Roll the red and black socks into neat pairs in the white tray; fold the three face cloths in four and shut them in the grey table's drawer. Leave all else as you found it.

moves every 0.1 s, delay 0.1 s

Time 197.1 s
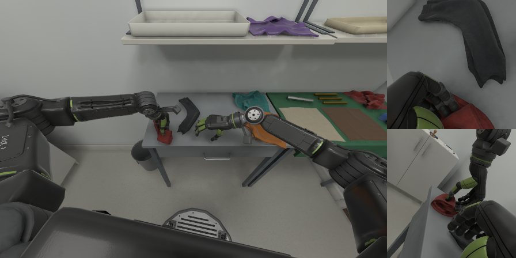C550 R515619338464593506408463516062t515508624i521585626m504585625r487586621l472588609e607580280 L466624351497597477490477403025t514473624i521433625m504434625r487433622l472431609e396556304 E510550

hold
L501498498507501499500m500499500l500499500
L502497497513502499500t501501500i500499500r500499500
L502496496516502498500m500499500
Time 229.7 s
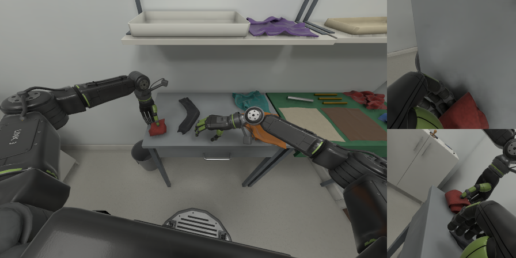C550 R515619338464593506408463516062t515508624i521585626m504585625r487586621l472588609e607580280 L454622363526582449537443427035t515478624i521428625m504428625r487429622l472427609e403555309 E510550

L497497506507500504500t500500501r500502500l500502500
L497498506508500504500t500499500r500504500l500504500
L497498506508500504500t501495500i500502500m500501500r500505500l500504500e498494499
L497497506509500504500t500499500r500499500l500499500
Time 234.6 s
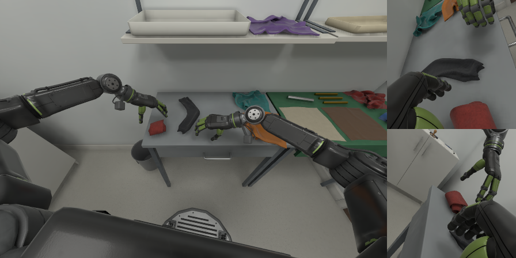C550 R515618338464593506408463516062t515508624i521585626m504585625r487586621l472588609e607579280 L454609359500600500407500462096t515512623i522394624m504394625r487393621l472396602e385552293 E510550

hold
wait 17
L501504497501506500500
L502509495501512500500
L503511494500515500500
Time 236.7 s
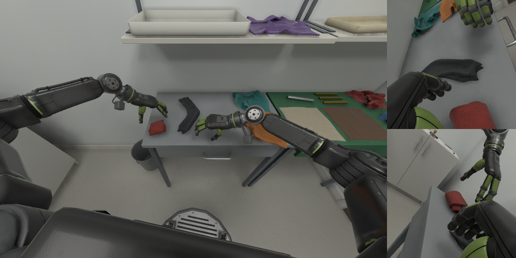C550 R515618338464593506408463516062t515508624i521585626m504585625r487586621l472588609e607579280 L454611358500600500405500468096t515512623i522394624m504394625r487393621l472396602e386553293 E510550

L502512494500514501500
L502512495500512500500
L502511496500509500500
L501512497500506500500
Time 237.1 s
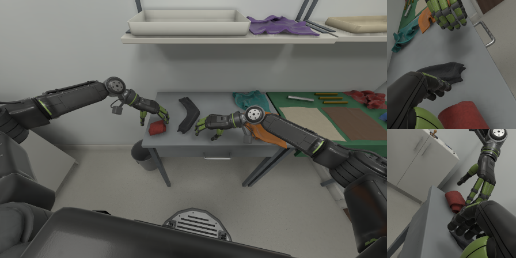C550 R515618338464593506408463516062t515508624i521585626m504585625r487586621l472588609e607579280 L455616356500600500401500487096t515512623i522394624m504394625r487393621l472396602e388556296 E510550

L501512497
L501512498
L500512499
L500513500
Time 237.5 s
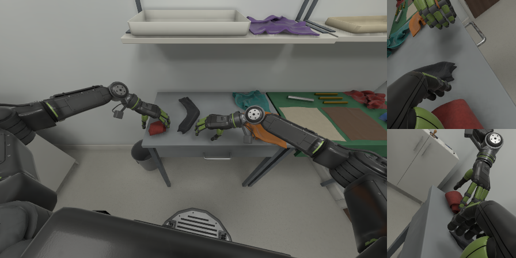C550 R515618338464593506408463516062t515508624i521585626m504585625r487586621l472588609e607579280 L455622356500600500400500490096t515512623i522394624m504394625r487393621l472396602e389558296 E510550

L501512499t500498501i500502501m500502500r500502500l500501500
L501507499
hold
hold
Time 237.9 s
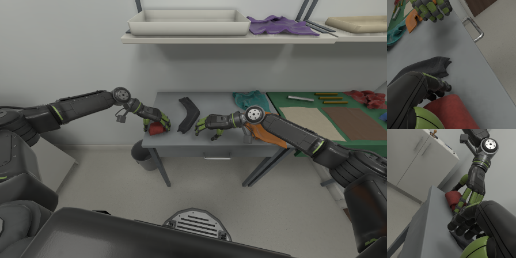C550 R515618338464593506408463516062t515508624i521585626m504585625r487586621l472588609e607579280 L455627356500600500400500490096t515511623i521396625m504395625r487395621l472397603e389560297 E510550

Lt500498501r500501500l500501501
Lt500499500i500501500m500502500
L500499499t500498500m500501500r500503500l500502502
Lt500495501i500502500m500502500
Lt500497500m500504500r500504500
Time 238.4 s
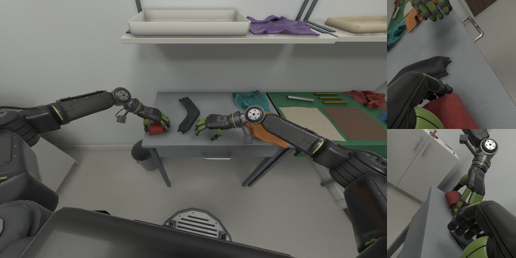C550 R515618338464593506408463516062t515508624i521585626m504585625r487586621l472588609e607579280 L455627356500600500400500490094t515508624i521401626m504397625r488397621l472398604e389560296 E510550

L500498499t500495501i500496499m500502500r500504500l500503502
Lt500492501i500498499m500502500r500504500l500502501e501495502
Lt500499500i500495498r500503500l500502501
Lt500496500i500499499m500502500r500502500
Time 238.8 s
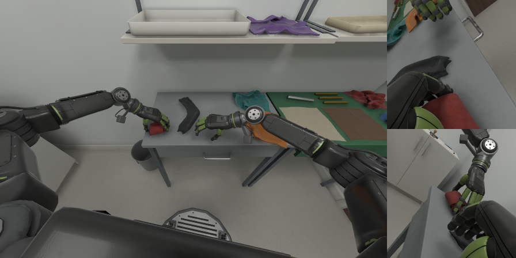C550 R515618338464593506408463516062t515508624i521585626m504585625r487586621l472588609e607579280 L455626356500600500400500490086t515501625i521401626m504399625r488402621l472402606e389558297 E510550

Lt500505499i500500499m500501500r500498500l500499499
Lt500499500i500502500m500501500r500503500l500502501
L500499499t500503499i500503500m500502500r500499500l500499500
Lt500498500m500501500r500504500l500503502
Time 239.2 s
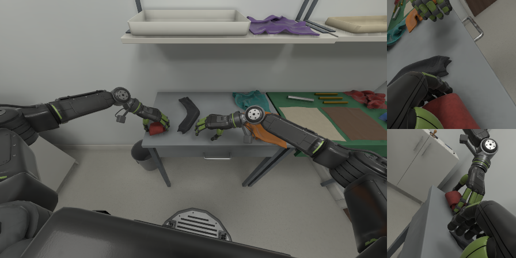C550 R515618338464593506408463516062t515508624i521585626m504585625r487586621l472588609e607579280 L455626356500600500400500490087t515502625i521401625m504401625r488403621l472402606e389558297 E510550

Lt500493501i500504501m500502500r500503500
Lt500497500i500502500r500505500l500504502
L500499499t500493501i500504501m500503501
Lt500501500i500500499m500501500
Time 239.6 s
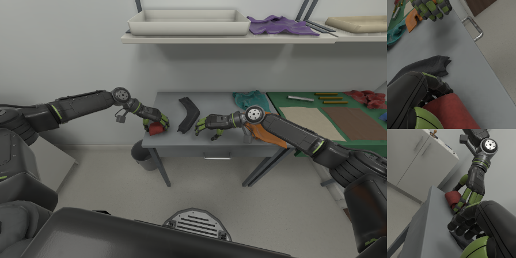C550 R515618338464593506408463516062t515508624i521585626m504585625r487586621l472588609e607579280 L454627356500600500400500490079t515498625i521405626m504403625r488407621l472406607e389558297 E510550

Lt500496500i500502500m500503500r500502500l501501501
Lt500501500i500499500m500500499r500501500
Lt500496500i500502501m500501500r500501500
L500498499t500502500i500501500r500502500l500501501
Lt500496500i500504500m500502500
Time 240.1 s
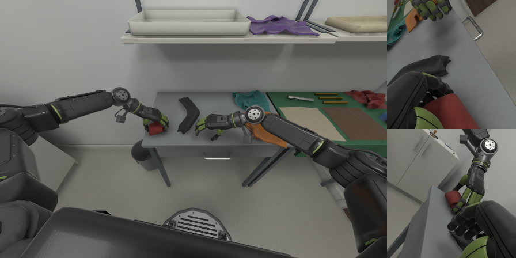C550 R515618338464593506408463516062t515508624i521585626m504585625r487586621l472588609e607579280 L454627356500600500400500490075t515495625i521406626m504405625r488409621l473408608e389558297 E510550

Lt500502499i500502499m500505500r499500500l499500500
Lt500501500i500499500m500501500r500501500l500501500
L500499499t500496500i500502500m500503500r500502500l500501500
Lt500501500i500501500r500499500l500497499
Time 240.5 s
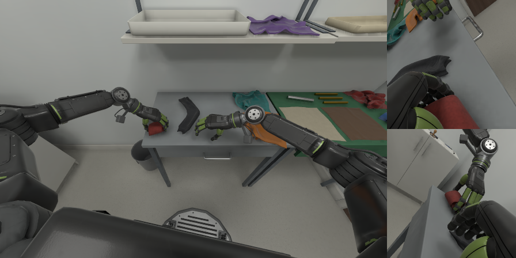C550 R515618338464593506408463516062t515508624i521585626m504585625r487586621l472588609e607579280 L454626356500600500400500490073t515496625i521408626m504408625r487410621l473411609e389558297 E510550

Lt500499500m500501500r500502500l499499500
Lt500495500i500504500m500502500r500503500l499499499
Lt500493500m500502500l500502500
Lt500493500i500504500m500503500r500503500
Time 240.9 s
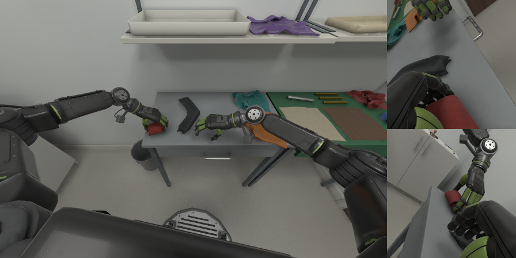C550 R515618338464593506408463516062t515508624i521585626m504585625r487586621l472588609e607579280 L454627356500600500400500490067t515492625i521411625m504410625r487413621l472412609e389558296 E510550

Lt500494499i500504500m500504500r500503500l500502500
Li500504500m500504500r500504500l500504500
Lt500496499i500504500m500504500r500505500l500505500
L500499498t500498500i500503500m500504500r500506500l500505500
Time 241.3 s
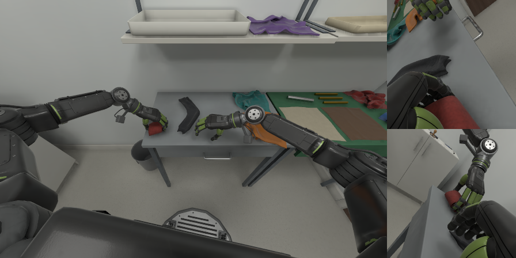C550 R515618338464593506408463516062t515508624i521585626m504585625r487586621l472588609e607579280 L454627356500600500400500490055t515485624i521416626m504414625r488417621l473416609e389558296 E510550

Lt500499500m500504500
L500498499t500501500m500502500r500501500l500501500
Lt500504500i500499500r500497500l500497500
Lt500505500m500499500r500495500l500496500
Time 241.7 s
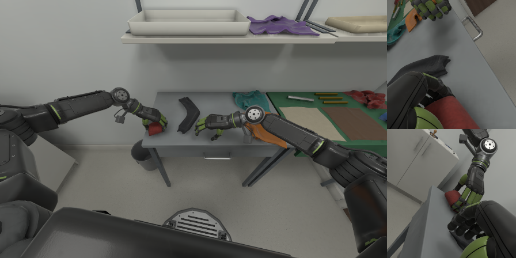C550 R515618338464593506408463516062t515508624i521585626m504585625r487586621l472588609e607579280 L454626355500600500400500490052t515484624i521418626m504418625r488421621l473419609e389558296 E510550

L500499499t500505500l500496500
hold
Ll500499500
hold
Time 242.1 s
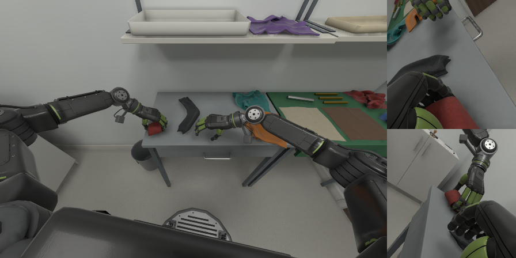C550 R515618338464593506408463516062t515508624i521585626m504585625r487586621l472588609e607579280 L454627355500600500400500490058t515490624i521417626m504417625r488416621l472414609e389558296 E510550

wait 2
Lt500502500i500497500m500498500r500497500l500498500
hold
Li500498500m500498500r500498500l500498500
hold
Lt500503500i500498500m500497500r500498500l501499500
hold
Ll500498500
hold
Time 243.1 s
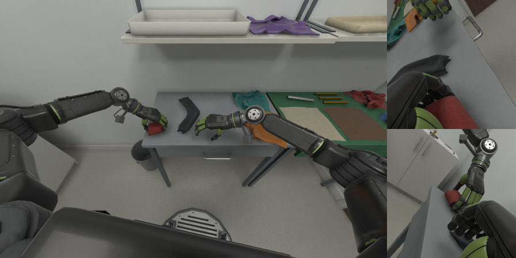C550 R515618338464593506408463516062t515508624i521585626m504585625r487586621l472588609e607579280 L454627355500600500400500490067t515494624i521413626m504412625r487412621l473410609e389558296 E510550

Lt500503500i500497500m500497500r500497500l500497499
L502498499
Ll500497499
hold
Lt500502500i500497500m500498500r500497500l500498499
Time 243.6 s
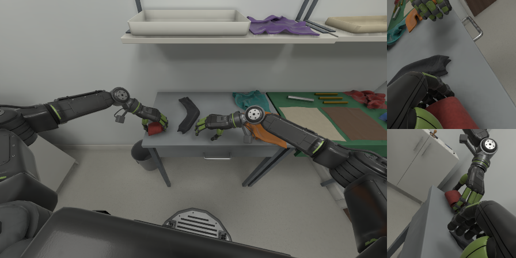C550 R515618338464593506408463516062t515508624i521585626m504585625r487586621l472588609e607579280 L454626355500600500400500490072t515497624i521410626m504410625r487409621l473408608e389558296 E510550

hold
Li500498500m500498500r500498500
Lt500501500
Lt500503500i500498500m500497500r500498500l499495498
L501498499
L501495499t500504500i500496500m500496500r500496500l499494498
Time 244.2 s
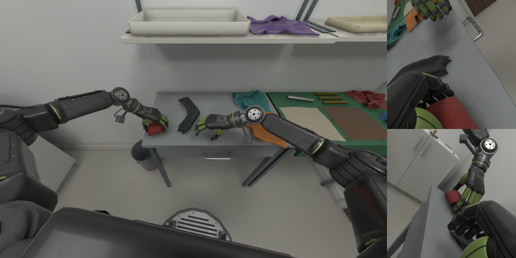C550 R515618338464593506408463516062t515508624i521585626m504585625r487586621l472588609e607579280 L454626355500600500400500490079t515500624i521406626m504406625r487406622l473407608e389558296 E510550

L501491499500497500500
L501488499500495500500t500503500i500497500m500497500r500497500l499496498
L501486499500494500500l500498499
L501485500500493500500t500502500i500498500m500498500r500498500l500498499
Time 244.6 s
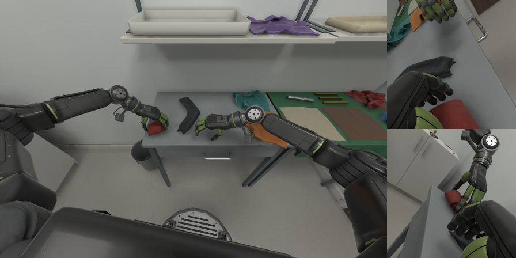C550 R515618338464593506408463516062t515508624i521585626m504585625r487586621l472588609e607579280 L454622356500600500401500484087t515504624i521402626m504402625r487402622l472402606e388557295 E510550

L501485500500492500500
L501486500500490500500t500502500m500498500r500498500
L501486500500488500500m500499500l500499500
L501487499500487500500
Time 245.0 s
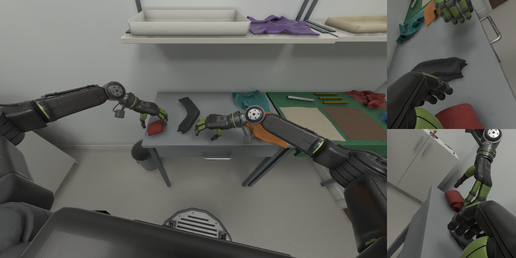C550 R515618338464593506408463516062t515508624i521585626m504585625r487586621l472588609e607579280 L454616356500600500405500470090t515506624i521401626m504401625r487400622l472401605e386554293 E510550

L501489499501486500500
L502492498501485499500
L502494498501484499500
L502495498501484499500
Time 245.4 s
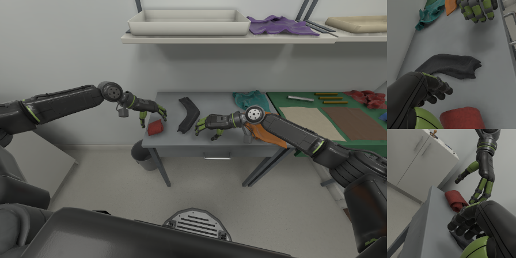C550 R515618338464593506408463516062t515508624i521585626m504585625r487586621l472588609e607579280 L455613356501600501414501449091t515506624i521401626m504401625r487400622l472402605e383552289 E510550

L502495499501485498500
L501496499501484498500
L501497498501484499500
L502497498502485499500
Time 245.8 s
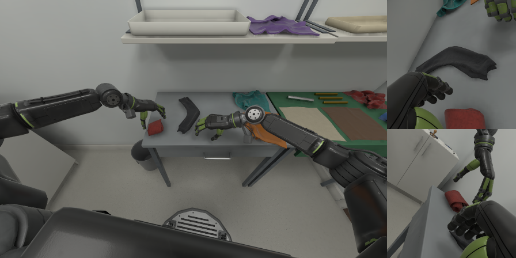C550 R515618338464593506408463516062t515508624i521585626m504585625r487586621l472588609e607579280 L455612356503600503428504431091t515506624i521401626m504401625r487400622l472402606e381552287 E510550

L502497498502485498500e498498498
L502498498501484498500
L502498498502484499500
L502498498502488499500
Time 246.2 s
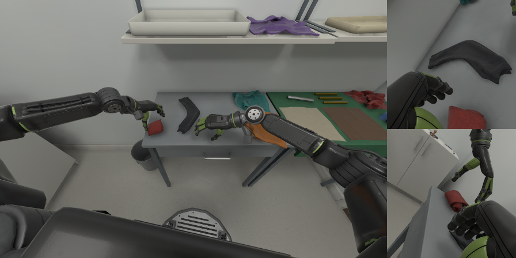C550 R515618338464593506408463516062t515508624i521585626m504585625r487586621l472588609e607579280 L455612356504600507446508416091t515506624i521401626m504401625r487400622l472402606e381552286 E510550

hold
hold
L501499499
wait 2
L500499499500493500500
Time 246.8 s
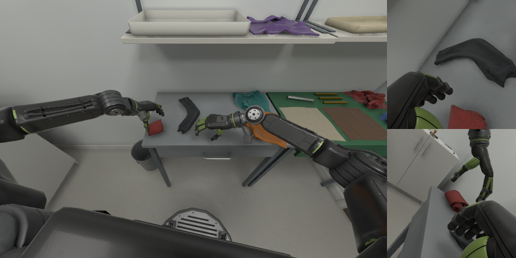C550 R515618338464593506408463516062t515508624i521585626m504585625r487586621l472588609e607579280 L456611356504600508450509414091t515506624i521401626m504401625r487400622l472402606e381552286 E510550

L500500500501487500500
L500500500501485499500
L499499501501485499500
L499499501501485500500
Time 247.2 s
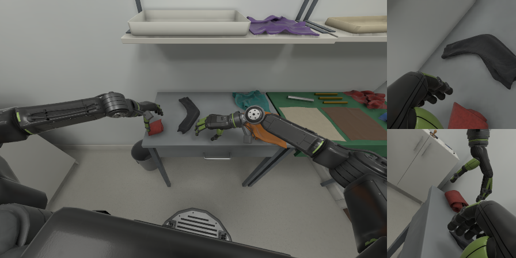C550 R515618338464593506408463516062t515508624i521585626m504585625r487586621l472588609e607579280 L455612356503600509467510406091t515506624i521401626m504401625r487400622l472402606e382553287 E510550

L499500501502485500500t500499500
L500501501502485500500
L499501500501485500500e508499511
L499500500501485500500
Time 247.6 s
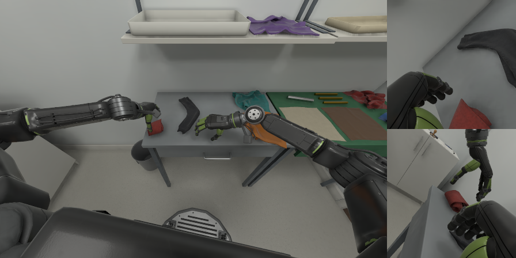C550 R515618338464593506408463516062t515508624i521585626m504585625r487586621l472588609e607579280 L454612357501599512489512401090t515505624i521401626m504401625r487400622l472402606e384554291 E510550

L499500501501485500500
L500501501501486500500
L500501501501485501500
L500502500501485501500
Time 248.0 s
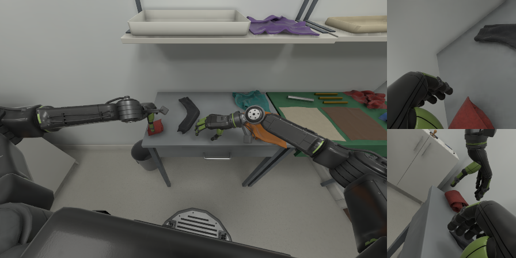C550 R515618338464593506408463516062t515508624i521585626m504585625r487586621l472588609e607579280 L454613358499599513511513401090t515505624i521401626m504401625r487400622l472402606e388555296 E510550

L499502500502485501500
L499503501502485501500
L499506501502487501500
L500509500503492501500
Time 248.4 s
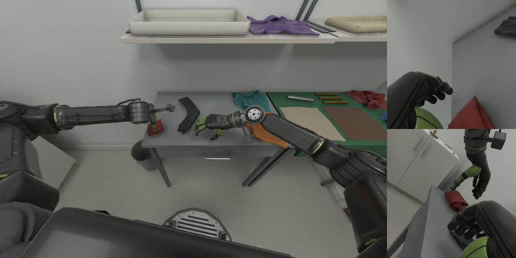C550 R515618338464593506408463516062t515508624i521585626m504585625r487586621l472588609e607579280 L453615358495599515532516407090t515505624i521401626m504401625r487400622l472402606e393557301 E510550

L501512499503496501500
L500514498503499501500
L500514498503500501500e503505502
L501514498502500501500
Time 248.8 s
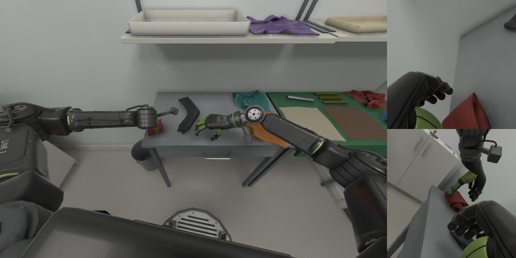C550 R515618338464593506408463516062t515508624i521585626m504585625r487586621l472588609e607579280 L453621358492598519537520409090t515505624i521401626m504401625r487400622l472402606e395560302 E510550

L501512499502500501500
L500508499
L500502499
hold
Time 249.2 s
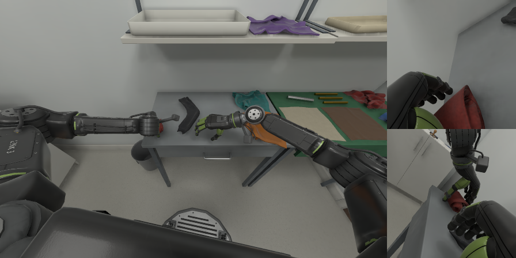C550 R515618338464593506408463516062t515508624i521585626m504585625r487586621l472588609e607579280 L453625359491597521537523410090t515505624i521401626m504401625r487400622l472402606e396562303 E510550

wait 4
L501498499
hold
hold
hold
L500499499t500496501i500501500m500501500r500502500l500501500
Lt500491501i500503500m500502500r500505500l500502501
Lt500497500i499500500m500501500r500504500
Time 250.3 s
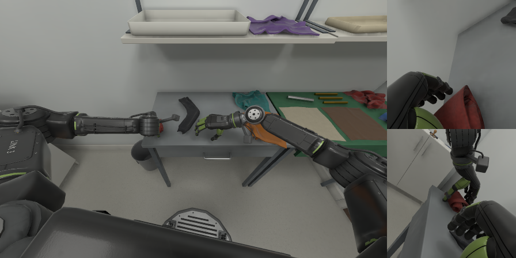C550 R515618338464593506408463516062t515508624i521585626m504585625r487586621l472588609e607579280 L453625359491597521537523410087t515504625i521402626m504401625r487401622l473404606e396562303 E510550

L500500500501500501500t500495500i500502500m500502500r500505500l500501501
Lt500500499i500504500m500505500
Lt500497500i500504500r500504500l500503501
Li500504500m500505500
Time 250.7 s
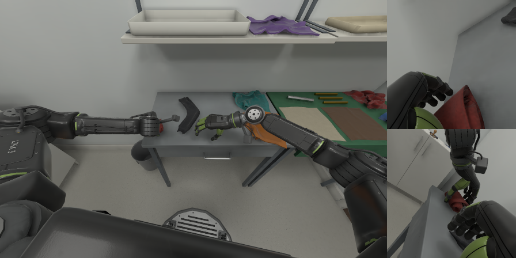C550 R515618338464593506408463516062t515508624i521585626m504585625r487586621l472588609e607579280 L453625359491597522537524410077t515498624i521406626m504406625r487407622l473406607e396562303 E510550

L500499499501500500500t500496500i500504500m500505500r500504500l500503501
Lt500497500m500505500
L500500499501500501500t500496500i500504500m500505500r500505500l500504501
L501500499501500501500i500504500m500504500
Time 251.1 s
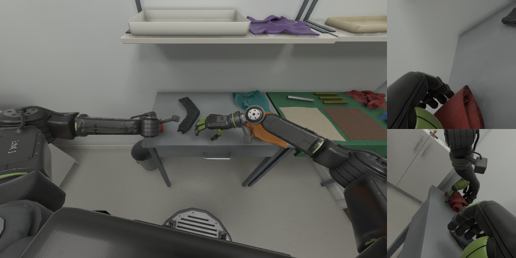C550 R515618338464593506408463516062t515508624i521585626m504585625r487586621l472588609e607579280 L453625359490597523537525410069t515495624i521410626m504412625r487411622l473409608e396562303 E510550

L501499499501500500500t500496500m500505500r500504500l500504501
L501499499502500500500i500504500r500503500
Lt500496500i500504500m500504500r500504500l500504500
L500499499501500501500t500496500i500504500
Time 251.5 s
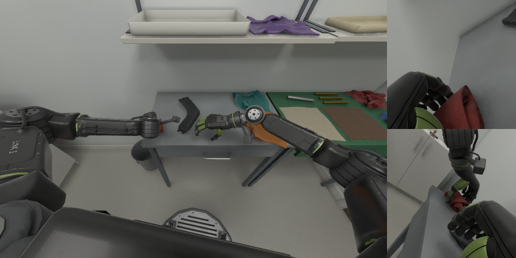C550 R515618338464593506408463516062t515508624i521585626m504585625r487586621l472588609e607579280 L453626359490596525537527411061t515491624i521414626m504416625r487415622l473413609e396563303 E510550

L500499499502500501500t500496500i500504500m500504500r500504500l500504500
Lt500496500i500504500
L501499499502500501500i500501500m500501500r500505500l500505500
L501499499502500501500t500492500i500504500m500502500r500505500l500505500
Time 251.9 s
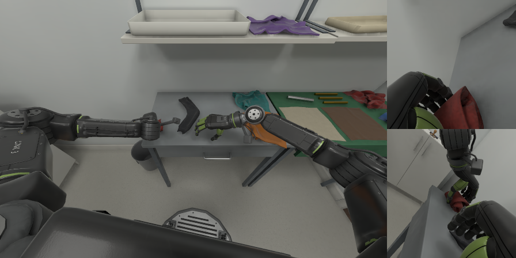C550 R515618338464593506408463516062t515508624i521585626m504585625r487586621l472588609e607579280 L453626359489596527537529411053t515487624i521419626m504420625r487419622l473418609e397564303 E510550

L501500499502500501500t500491499i500504499m500503499r500505500l500505500
L500499499502500501500i500505499r500504500
L500499499503500501500t500493499i500505500m500505500r500504500l500504500
L500499499503500501500i500504500r500504500l500504500
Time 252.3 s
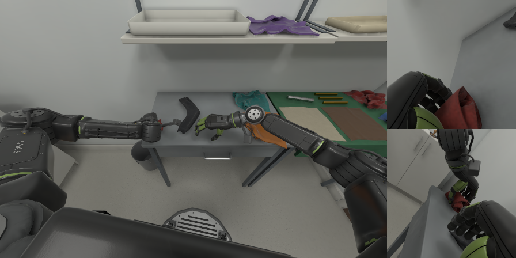C550 R515618338464593506408463516062t515508624i521585626m504585625r487586621l472588609e607579280 L453626359487594530536533413040t515478624i521424625m504423625r487426622l473424609e397564304 E510550

L500499499503500501500t500496500i500504500m500504500r500504500l500504500
L500500498504500502500t500496500i500504500m500504500r500504500l500504500
L501500498504500502500t500495500i500504500m500504500r500504500
L501499498504500502500i500504500m500504500r500504500l500503500
